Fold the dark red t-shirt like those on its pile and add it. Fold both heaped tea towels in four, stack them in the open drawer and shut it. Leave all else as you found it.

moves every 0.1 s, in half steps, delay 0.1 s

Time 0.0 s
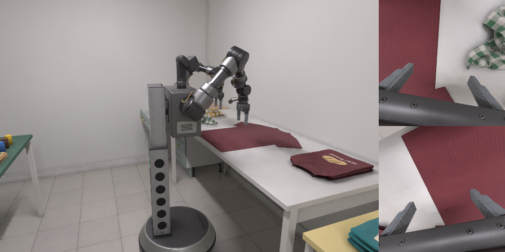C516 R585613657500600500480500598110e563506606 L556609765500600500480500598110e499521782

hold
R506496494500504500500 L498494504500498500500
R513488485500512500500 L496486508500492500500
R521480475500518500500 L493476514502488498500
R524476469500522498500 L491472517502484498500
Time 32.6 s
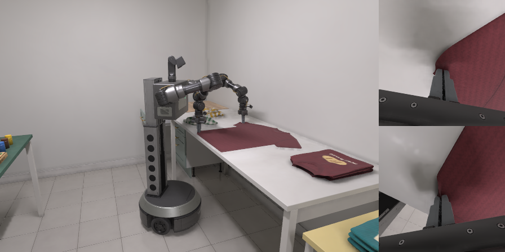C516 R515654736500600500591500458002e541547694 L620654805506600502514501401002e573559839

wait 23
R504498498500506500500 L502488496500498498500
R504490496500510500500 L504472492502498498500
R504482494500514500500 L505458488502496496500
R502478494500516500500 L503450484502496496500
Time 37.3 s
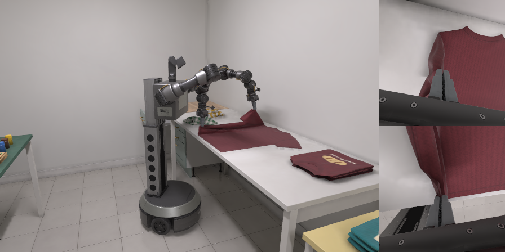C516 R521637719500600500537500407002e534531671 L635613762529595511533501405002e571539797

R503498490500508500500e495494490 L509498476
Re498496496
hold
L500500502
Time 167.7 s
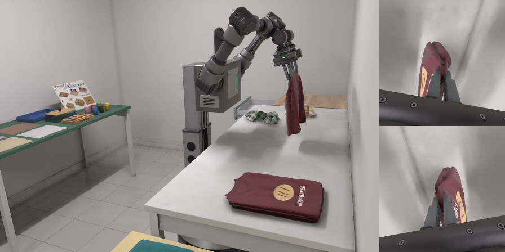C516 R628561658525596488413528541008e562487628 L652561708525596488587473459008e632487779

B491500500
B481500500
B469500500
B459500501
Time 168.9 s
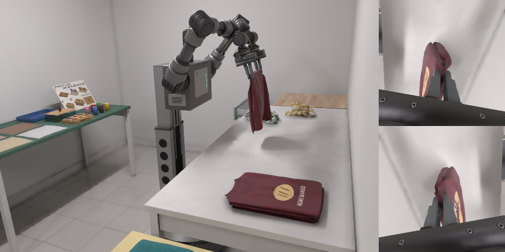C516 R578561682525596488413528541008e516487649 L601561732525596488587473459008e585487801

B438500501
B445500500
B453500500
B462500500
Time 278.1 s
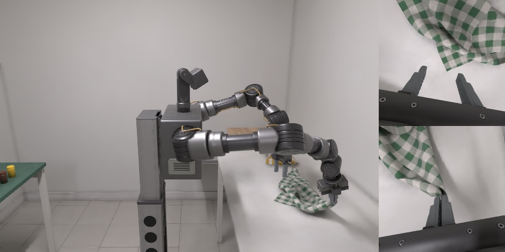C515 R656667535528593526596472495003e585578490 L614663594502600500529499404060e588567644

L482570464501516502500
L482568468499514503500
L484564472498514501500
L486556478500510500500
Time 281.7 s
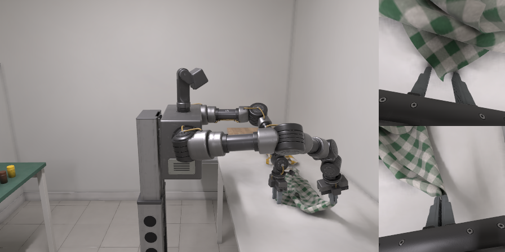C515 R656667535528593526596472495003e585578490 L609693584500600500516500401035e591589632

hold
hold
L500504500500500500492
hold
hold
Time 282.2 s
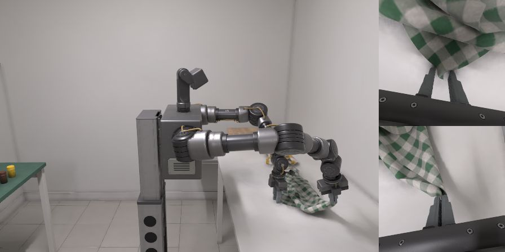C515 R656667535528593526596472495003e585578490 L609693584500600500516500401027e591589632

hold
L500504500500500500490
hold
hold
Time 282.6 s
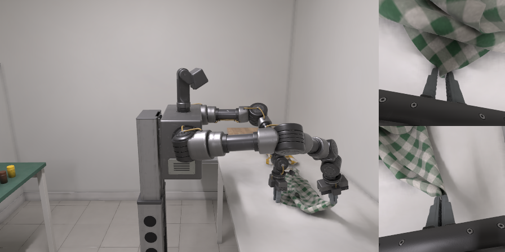C515 R656667535528593526596472495003e585578490 L609693584500600500516500401017e591589632

hold
L500504500500500500492
hold
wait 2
L500504500500500500495
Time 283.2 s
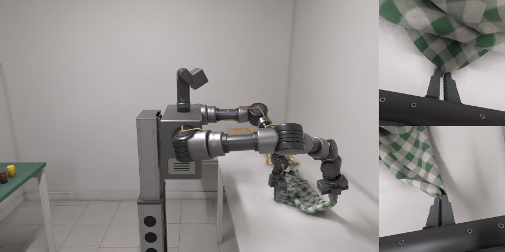C515 R656667535528593526596472495003e585578490 L609693584500600500516500401008e591589632

hold
hold
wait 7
R496488500498500501500 L498482505499506498500
R489476500496502502500 L498462512500512496500e498460512
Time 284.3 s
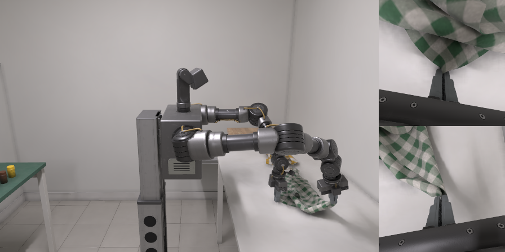C515 R656666535528593525596473496003e585578490 L609692584500600500515500401002e591588632

R484466503 L500444515500516496500
R479464502496504502500 L498438516500518496500
R477462501 L499434518500520496500
R478460501496504502500 L500434520500520496500
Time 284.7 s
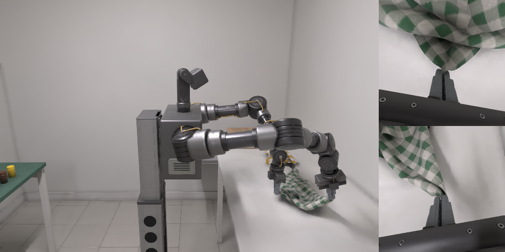C515 R653660536527593523596473494003e584574489 L609682587503600500504500400002e590580635

R477458501 L501434522502522495500
R475456502496504500500 L499434522501524493500
R470454502 L498432525501528493500
R468452501496504500500e482454493 L497430529503530492500e479434528
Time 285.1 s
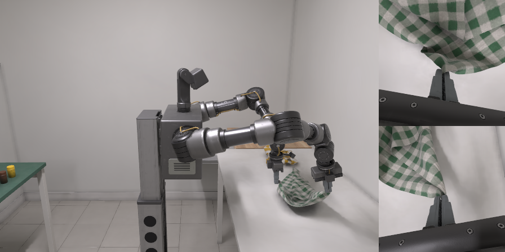C515 R648652536528594520596473493003e581567487 L609669591508600500489501401002e588569641

R466448502 L497430534504534494500e476432530
R463446500496504500500 L498430536504536494500
R461446499497504499500 L497430538504538494500
R460444502497504497500 L496430541506538493500
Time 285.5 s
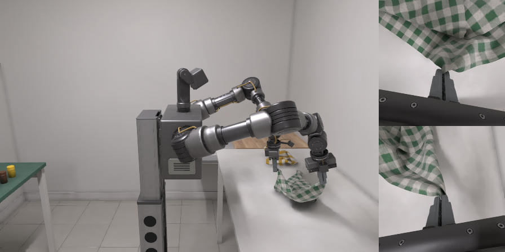C515 R640640536529594517596472491003e576556484 L609653599513599499463504407002e583553650

R457444501497504497500 L497430543508540492500
R457440501496504495500 L497428543507540491500
R455438502496504495500 L496426541507540491500
R454438500496504495500 L493426540507540491500e452440540
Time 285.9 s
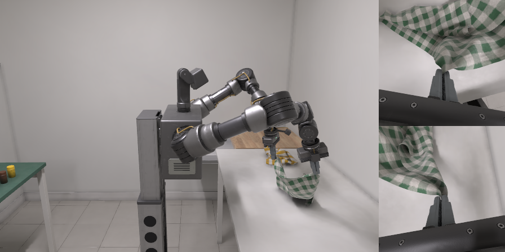C515 R632629536533594514594469489003e570548482 L608639607519598499439511421002e576542659

R454436500496504495500 L493426540509538492500
R456434499498502494500 L494424537509534490500
R457432501498502494500 L494420531509532490500
R459434500496504495500 L494418527508530488500
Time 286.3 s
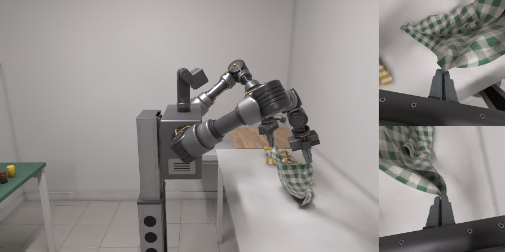C515 R623616537537592511593465487003e563539479 L607624614526597499423520439002e565531666

R461432501495504493500e458450503 L493418525510528487500
R461432501496504491500e455452502 L493420525510526487500
R461430501496502491500e454454500 L492420521509524485500
R462432499496502491500e454460500 L489418520509522485500
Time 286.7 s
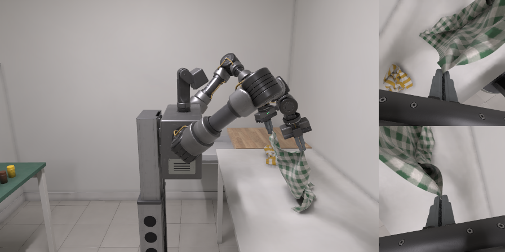C515 R615602537542590508590459486003e554530480 L606608619535594499416531456002e554522672

R466432497496502491500e452460501 L488418518509520485500
R467432499497504488500 L489420515508518483500
R468432501497504488500 L489422515508518483500e453478522
R468434501497502488500 L489426515508516483500e460486524
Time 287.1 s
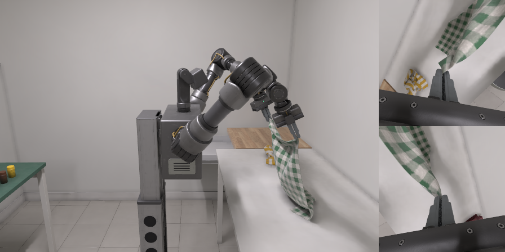C515 R608589537549587505587452485003e545522480 L603591622545589499415543469002e543516677

R471436499495502489500 L488428514508514483500
R473438498497502488500 L489430511508514483500
R473440498497502488500 L489432509509512485500
R473442498497502488500 L488434507509510485500
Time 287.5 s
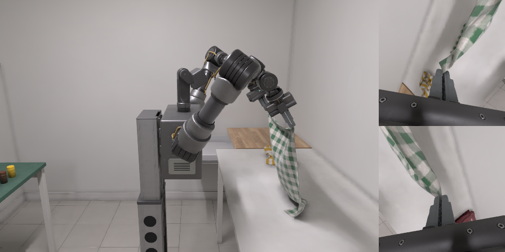C515 R603576537556583502582445485003e536517480 L601577625554584499418553480002e535513680

R475446498495502489500 L487438506507508486500
R480452500496502491500 L490444507505508487500
R487470501 L495464504503506492500
R496488500 L499486503502502495500
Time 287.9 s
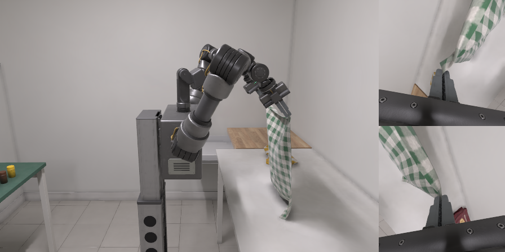C515 R599567536561579500578440486003e530513481 L599567626561579499421560487002e528511681

R502500499499500498500
L504502498
hold
hold
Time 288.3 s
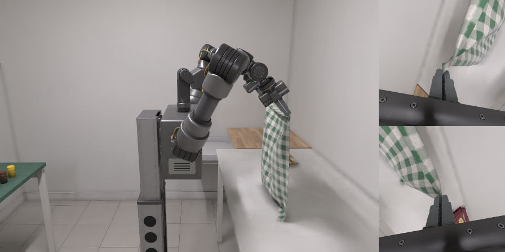C515 R599567536562579499578439486003e529513481 L600567626562579500422561487002e527511681

hold
hold
hold
hold
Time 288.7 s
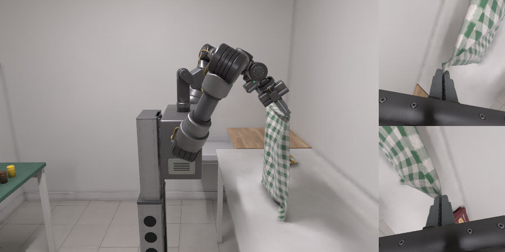C515 R599567536562579499578439486003e529513481 L599567626562579500422561487002e528511681

hold
R498492501e496492500 L498492501e495492498
R498478501e496478500 L498478501e495478498
R498460501e496462500 L498460501e497462499
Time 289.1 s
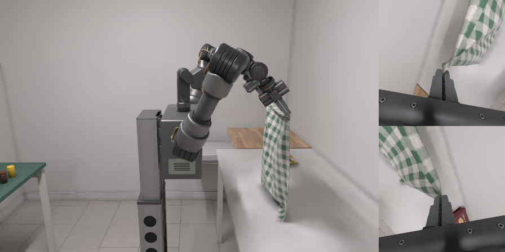C515 R599565536562579499578439486003e529511482 L599565626562579500422561487002e527509681

R499448498e496454500 L500448500e499454498
R499444498e496452500 L500444500e497452499
R500450500e498454501 L500450500e499454498
R500454500e500454500 L500454500e500454500
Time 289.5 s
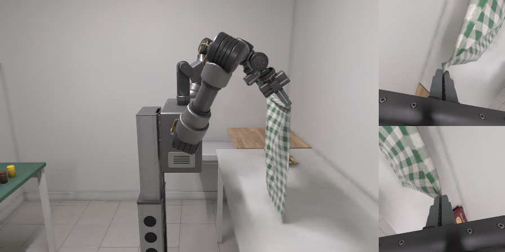C515 R599555536562579499578439486003e528502482 L599555626562579500422561487002e526500681

R500462500e502456499 L500462500e503454501
R500474500e505464496 L500474500e505462502
hold
R500498500
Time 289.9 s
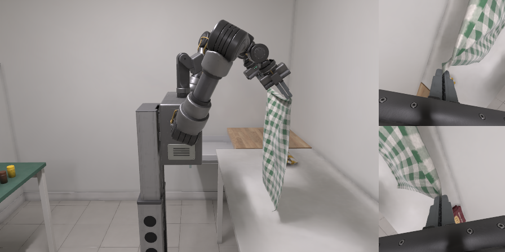C515 R599549536562579499578439486003e529495481 L599549626562579500422561487002e527493681

hold
hold
hold
hold
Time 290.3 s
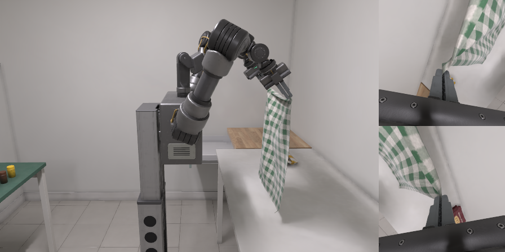C515 R599549536562579499578439486003e529495482 L599549626562579500422561487002e527493681

hold
hold
hold
hold
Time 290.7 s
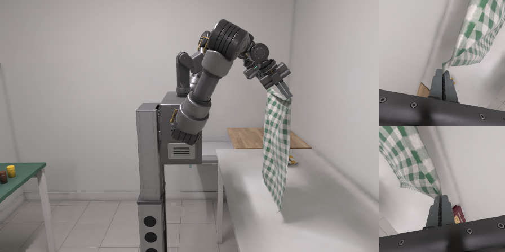C515 R599549536562579499578439486003e529495482 L599549626562579500422561487002e527493681

hold
hold
hold
hold
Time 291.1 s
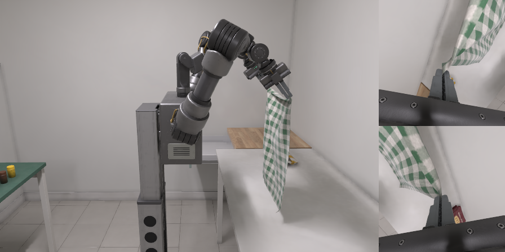C515 R599549536562579499578439486003e529495482 L599549626562579500422561487002e527493681

hold
hold
hold
hold
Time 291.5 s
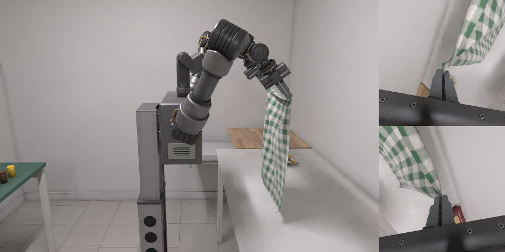C515 R599549536562579499578439486003e529495482 L599549626562579500422561487002e527493681

hold
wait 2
R475500498504504509500 L475500502498496510500
R453500496507508517500 L451504503494492518500
R439502495508512523500 L439506504492490523500
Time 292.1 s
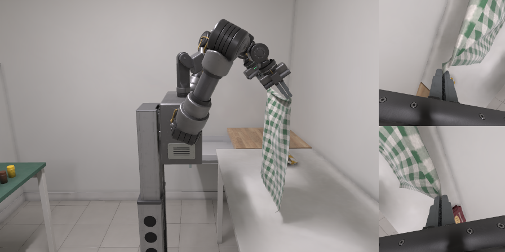C515 R596549536559581500580442484003e527495481 L597549626559581500420558485002e526493682

R438502496507512521500 L436512503493490520500
R445506498506510519500 L443518505493490520500
R451510497504508520500 L451526503495492519500
R460516498503506518500 L460530502497496519500e497502508
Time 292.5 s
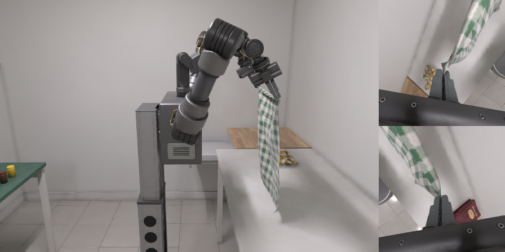C515 R584550536547588500585454475003e525495479 L585552627547588499414546477002e524493684

R466524497502504514500e495500493 L466536502500498515500
R473540498500500511500e505506491 L474546500500498511500
R482552499499500509500e518512490 L484554498499498509500
R506556499 L506556499
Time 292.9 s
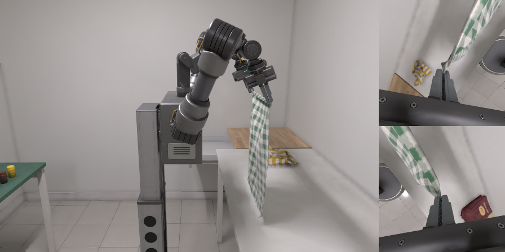C515 R578556535539592500589463473003e526496478 L579560627539592500411537475002e526494685

R533552501 L533552501
R555550501 L553550501
R563548499 L562548502
R561546500 L561546500
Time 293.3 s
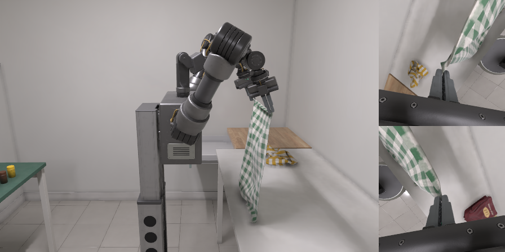C515 R585567535537593500589464473003e535500478 L585571627537593500410536474002e536498685

R556546500 L556546500
R555546501 L554546499e546522487
R555548501 L555546501e545522487
R556548500 L557548502
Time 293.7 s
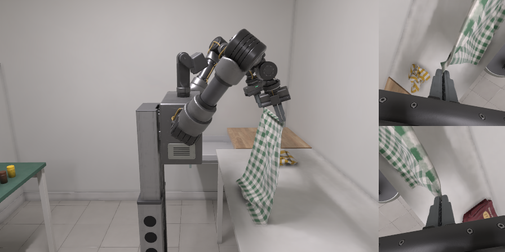C515 R596576535537593500589464473003e545505480 L597580627537593500410535475002e546503682

R556548500e540524513 L557548502
R558548499 L559548501
R556546500 L556546500
R556546500 L556546500
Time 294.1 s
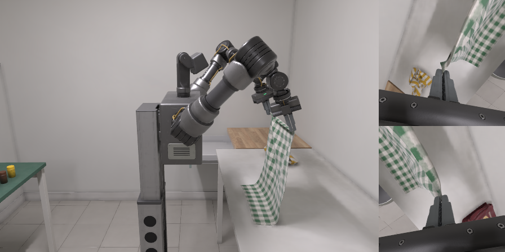C515 R608586535537593500589464473003e554511482 L608590627537593500410535475002e556509680

R556546500 L556546500
R556546500 L556546500
R556546500 L555548501
R555546501 L555546501
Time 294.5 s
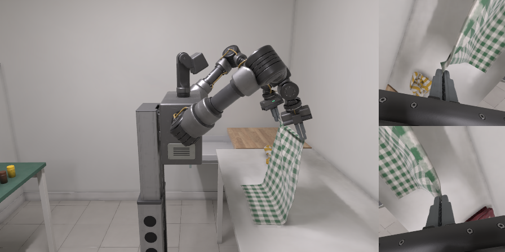C515 R618594535537593500589465473003e560516484 L618598627537593500410535475002e562514677

R553546501 L553544501e534530483
R550542500 L553542501e532528482
R550540500 L550542500
R549542498 L550542500
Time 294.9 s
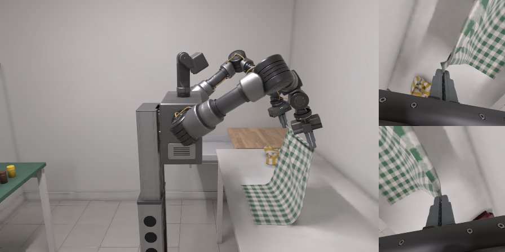C515 R628603535537593500589464473003e568523487 L629607627537593500410536475002e569521674

R548542501 L548540499
R548538499 L546540500
R546536500 L544538501
R543536499 L544534501
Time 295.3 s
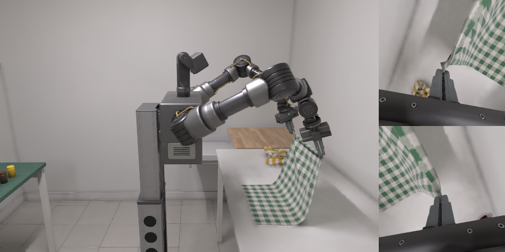C515 R640612535537593500589465473003e575531492 L640616627537593500410535475002e577530670

R539534501 L541532500e527546491
R539532499e518524521 L539534501
R538532501e517522523 L538532501
R536528502 L536530502
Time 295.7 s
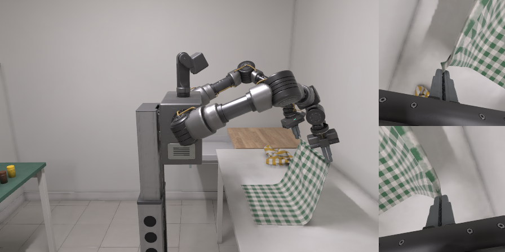C515 R647618535537593500589464473003e578535495 L647622627537593500410535475002e581536668

R530526500 L530526500
R519516498 L519516498
hold
R500498500
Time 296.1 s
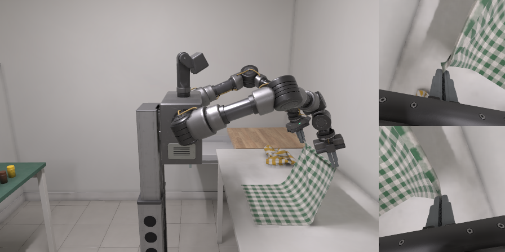C515 R653624535537593500589464473003e581540498 L654628627537593500410535475002e584541665

hold
hold
hold
hold
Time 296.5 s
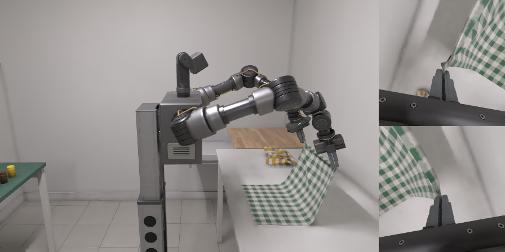C515 R653624535537593500589464473003e581540498 L653627627537593500410536475002e584541665

L500500500
hold
hold
hold
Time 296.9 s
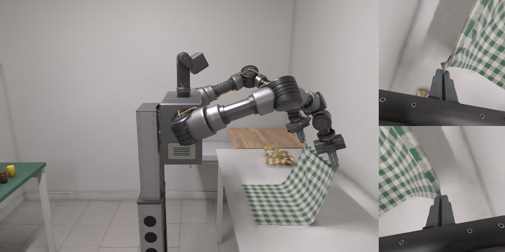C515 R653624535537593500589464473003e581540498 L654628627537593500410536475002e584541665

hold
hold
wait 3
R480502500501502502500 L482500499499498503500
R463504500502506504500 L463500500497494503500
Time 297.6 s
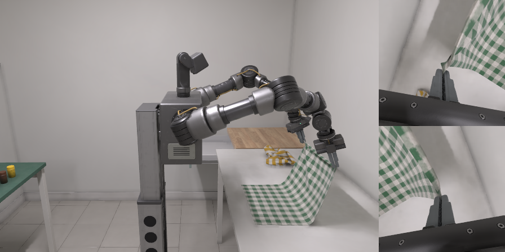C515 R653624535537593500589464473003e581540498 L653628627537593500410536474002e584541665

R450506500502508504500 L450500500497492503500
R447506499504508505500 L446500501497492503500
R445510499504510505500 L445502499498492505500
R445514498503510507500 L445504499497490508500
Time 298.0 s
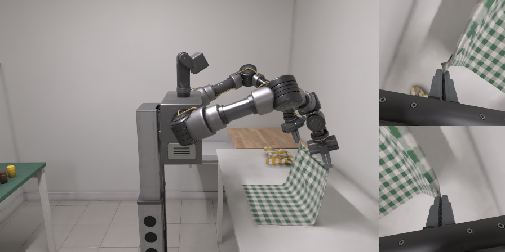C515 R643625535535594500589467467003e579538493 L644628627535594500411533469002e582539670

R444518500503510507500 L443506498497490508500
R441520499503510507500 L442508501497490508500
R439524500503510507500 L440514502497490508500
R439528500502510510500 L439520500497490508500
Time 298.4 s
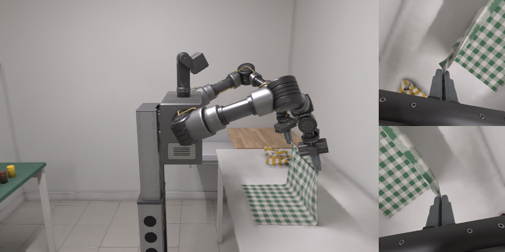C515 R632629535531595500587472461003e578539488 L633629627530595500412528462002e580538674

R439534500502510510500 L439532500498490510500
R441540499504510509500 L441540499496490511500
R441546499504510509500e502514490 L441550499496490511500
R441550499502512510500e506520493 L441552499498488510500
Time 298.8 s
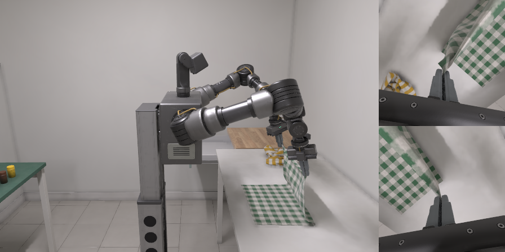C515 R621634535526597500586477455003e578541486 L622635627525597500413523457002e580540676

R437552501502512510500e509524496 L439556500498488510500e510526502
R439552500502510510500 L439556500498490510500e510526502
R441552499502510510500 L442554501498490510500
R443552498502510510500 L442552501499490509500
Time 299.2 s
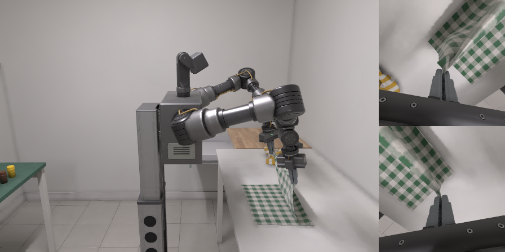C515 R608646535519598500584484447003e580547485 L609647627518598500415515449002e583547677

R445552499501512508500 L444552500499488509500
R445552499501510508500 L444552500498490510500
R445552499501510508500 L445552499498490510500
R447552499501510508500 L448552500499490507500
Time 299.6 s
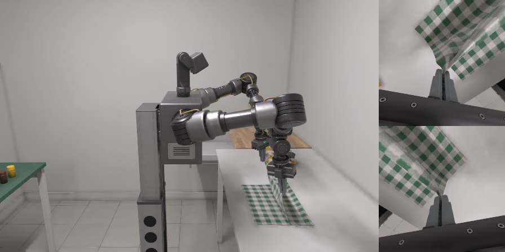C515 R597656535513599500580490441003e582555484 L598657627512599500418510443002e585555678

R450552500501510508500 L452552499499490507500
R452552499499510509500 L454552500499490507500
R456550499499508507500 L457550501499490507500
R459548500501508506500e508538509 L459550500499492507500e508538492
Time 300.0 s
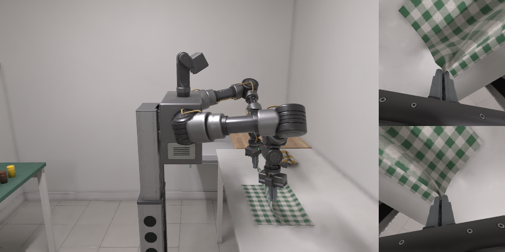C515 R587667535507600500576494436003e584564486 L588668627507600500422506437002e587564677

R463548500501508506500e507538506 L461548501499492507500
R465548500501508506500e505540502 L465546500501492506500
R469546498501508506500e505538507 L467544499501492506500
R471542499500506504500e503538503 L471542499500494504500e500552504
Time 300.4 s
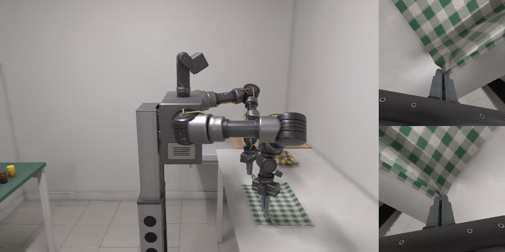C515 R580676536503600500573498432003e585571487 L581677627503600500426502433002e588572675

R476540499500506504500 L474540500500494504500e497560514
R477536501500506504500e500544496 L477538501500494504500
R485522500e498532494 L486524502
R493510499
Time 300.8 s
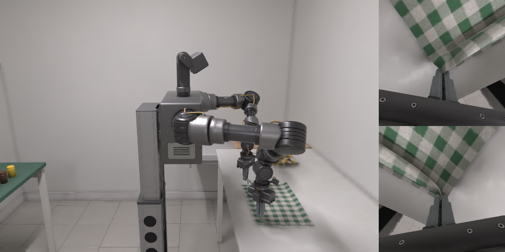C515 R576683536500600500570500429003e585577487 L576684627500600500428500430002e588580677

hold
hold
hold
hold
